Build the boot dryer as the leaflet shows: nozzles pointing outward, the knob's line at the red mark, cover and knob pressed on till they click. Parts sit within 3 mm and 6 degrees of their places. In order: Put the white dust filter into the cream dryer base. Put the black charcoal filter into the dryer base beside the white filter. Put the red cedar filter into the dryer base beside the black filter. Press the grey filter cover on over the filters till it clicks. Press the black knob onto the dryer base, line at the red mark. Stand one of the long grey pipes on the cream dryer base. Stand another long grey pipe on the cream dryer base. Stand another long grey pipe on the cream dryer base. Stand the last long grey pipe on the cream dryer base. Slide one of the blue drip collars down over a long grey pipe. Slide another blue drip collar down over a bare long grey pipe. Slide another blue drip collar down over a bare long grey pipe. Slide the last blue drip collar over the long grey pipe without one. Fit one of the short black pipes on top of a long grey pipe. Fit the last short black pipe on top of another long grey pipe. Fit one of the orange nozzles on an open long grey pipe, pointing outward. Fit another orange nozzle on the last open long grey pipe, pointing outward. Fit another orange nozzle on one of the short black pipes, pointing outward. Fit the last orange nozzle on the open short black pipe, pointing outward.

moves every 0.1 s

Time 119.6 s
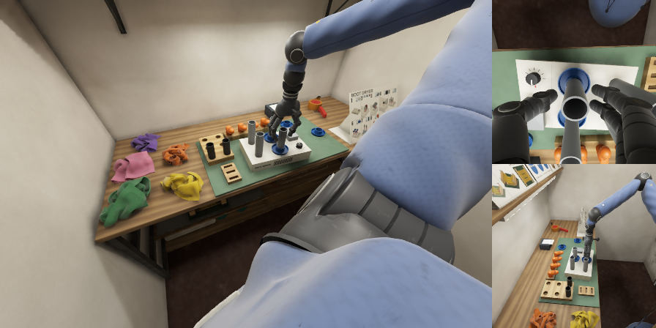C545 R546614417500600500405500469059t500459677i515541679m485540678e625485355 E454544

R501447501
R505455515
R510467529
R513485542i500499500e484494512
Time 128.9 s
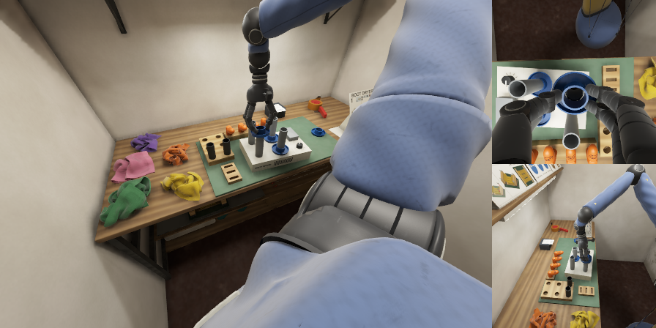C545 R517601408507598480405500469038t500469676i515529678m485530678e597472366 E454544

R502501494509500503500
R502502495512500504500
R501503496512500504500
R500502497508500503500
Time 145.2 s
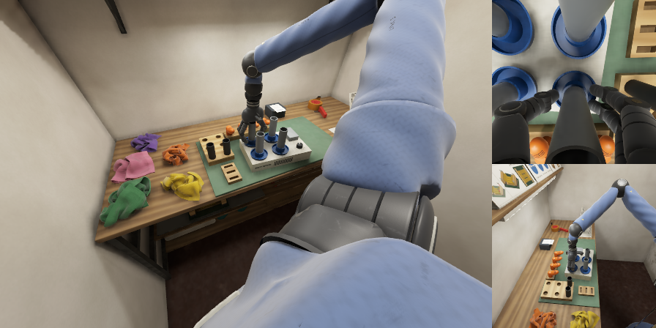C545 R509633433500600500405500468053t500462676i515537678m485537678e593493384 E454544

R500474499
R500460499
R500451498
R500446498
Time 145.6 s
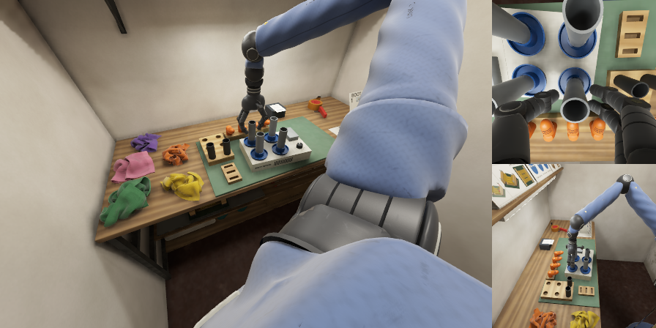C545 R509616433500600501405500468053t500462676i515537678m485537678e595487378 E454544

R498448498
R486456494500499500500
R472469488500498499500
R460488484500497499500
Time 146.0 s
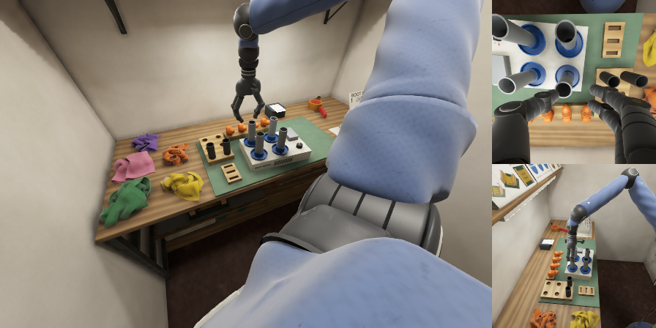C545 R501600430500600501406500466053t500462676i515537678m485537678e592477374 E454544

R454504481499497500500
R455515481499497500500
R457521481500497501500
R463530483500497501500
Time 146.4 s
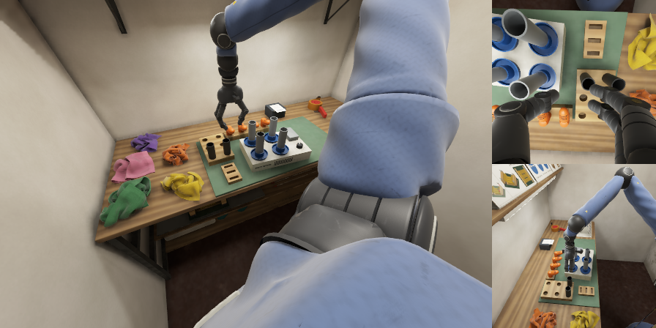C545 R483607423501600501407501462053t500462676i515537678m485537678e576475379 E454544

R471535487500497501500
R482535492
R492529495
R499517497
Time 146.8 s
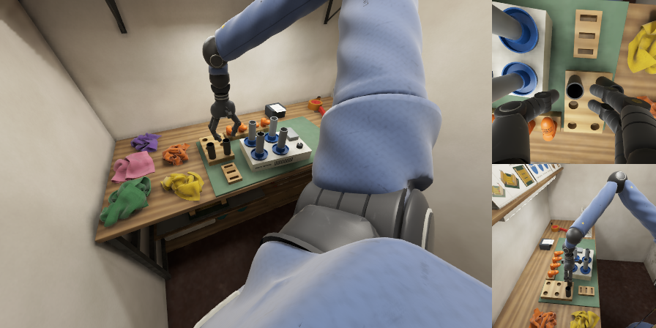C545 R476621420501600500408501460053t500462676i515537678m485537678e566479385 E454544

R501505498500499501500
R501499499500499501500
R500498499
R500500499t500504500i500496500m500496500
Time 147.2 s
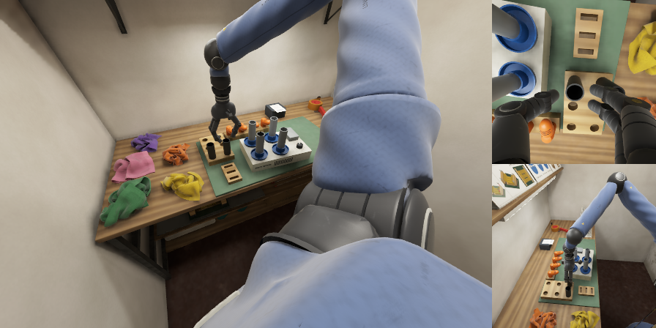C545 R476622420500600500409500459053t500462676i515537678m485537678e567481386 E454544

R500508499t500505500i500495500m500495500
R500516499i500495500
R500518499t500504500i500495500m500495500
R500515499t500504500i500495500m500495500
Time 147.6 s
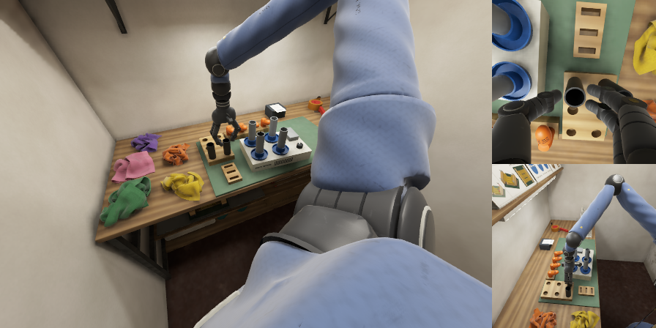C545 R476629420500600500409500460041t500467676i515531678m485531678e565483388 E454544

R500508498t500504500i500495500
Rt500504500i500495500m500495500
Rt500504500i500495500m500496500
Rt500504500i500495500m500496500
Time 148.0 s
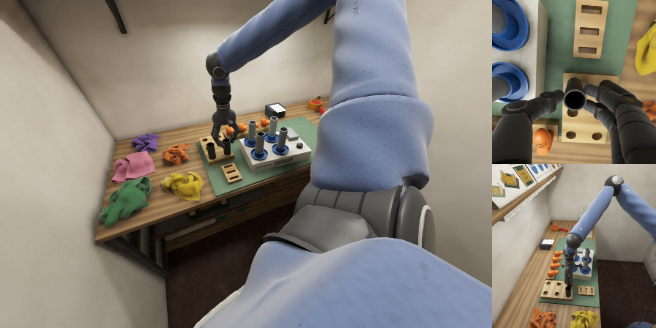C545 R476630420500600500409500460032t500471677i515526678m485526678e565484389 E454544

Rt500499500i500499500m500495500
Rt500503499i500497499m500498499
Rt500511496i500492497m500493497
Rt500519493i500487495m500489496
R500496499t500520493i500485495m500487496
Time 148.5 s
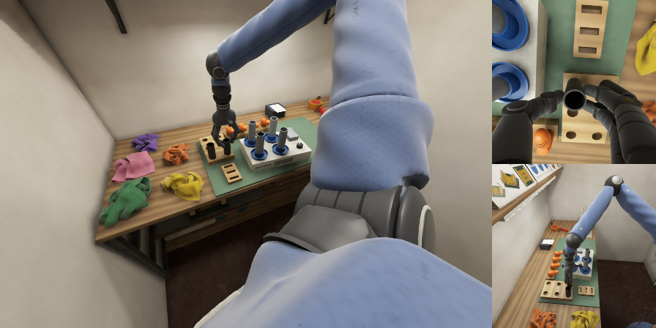C545 R476630420500600500409500460029t500473676i515525678m485525677e565485389 E454544

R500486499
R500473499m500487496
R501459498500501500500
R503451499
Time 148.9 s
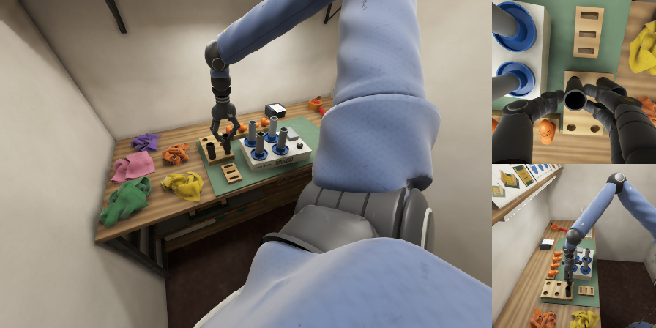C545 R476623420500600500409500460028t500474676i515525678m485525677e568480385 E454544

R505447500500501500500
R509448502
R514450505500502499500
R519452507
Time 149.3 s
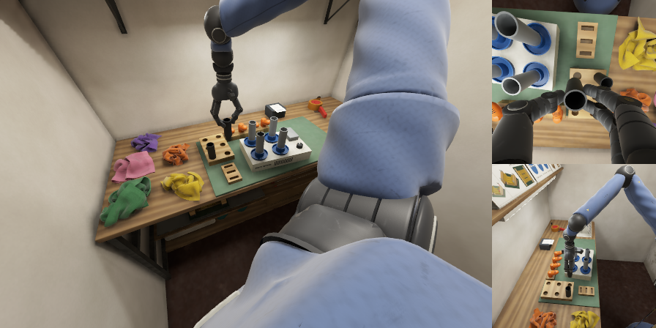C545 R480599422499600501408499462028t500474676i515525678m485525677e575472377 E454544

R526456509500502499500
R532461511
R538468514500502499500
R543475516500502499500
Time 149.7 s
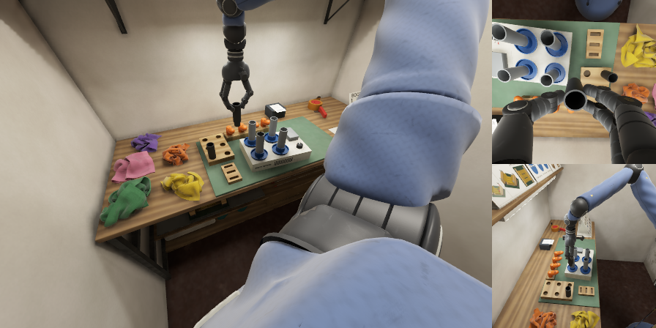C545 R491585426499600500407499463028t500474676i515525678m485525677e585468369 E454544

R546483517500502499500
R547487517500502499500
R548490518500502499500e519502490
R548492518
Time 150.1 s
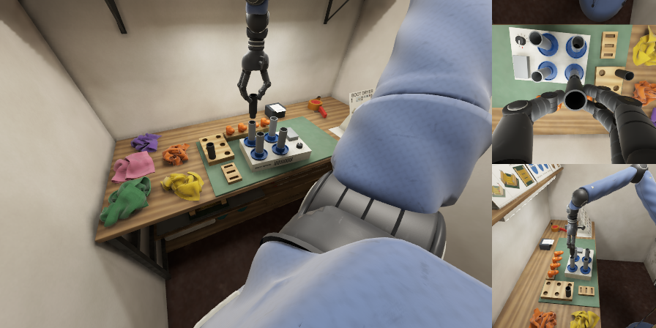C545 R512578435499600500406499467028t500474676i515525678m485525677e597469363 E454544

R548495517500501499500e515501491
R546499516500502498500e506492488
R535506512e501493492
R522510508e503502500
